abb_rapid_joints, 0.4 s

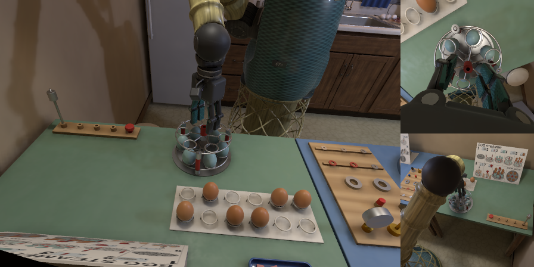R joints 144 17 25 112 -40 -46 62, 680 -136 140, 0 0 -100, -36 -93 0, 53. Torso joints 533. Base. Camera 1211 59 541, -73 -28 -62, -41 91 6
MoveAbsJ [143.8,17.2,24.5,112.1,-39.8,-46.0,62.5], vmax, fine, tool0;
g_MoveTo 53.2;
Set_torso [533.2];
Set_base [0.0,0.0,0.0];

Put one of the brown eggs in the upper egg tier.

MoveAbsJ [140.5,13.8,26.6,103.9,-36.0,-49.3,66.5], vmax, fine, tool0;
Set_base [0.2,0.0,0.0];
